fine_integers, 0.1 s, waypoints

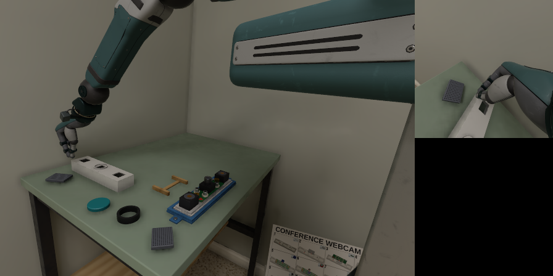R 658 388 872, 0 -1 -100, 85 53 0, 0, tips 15 40 124, 17 51 125, 7 43 71. Base. Camera -107 387 1133, 79 -55 -26, -55 -83 8
65810,38810,87244,15189,27476,-105,0,1517,3986,12433,1698,5095,12506,671,4316,7140,0,0,0

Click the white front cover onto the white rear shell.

66062,39309,86177,15173,27476,29,56,1593,4428,12290,1735,4727,12429,671,4365,6869,1,0,12
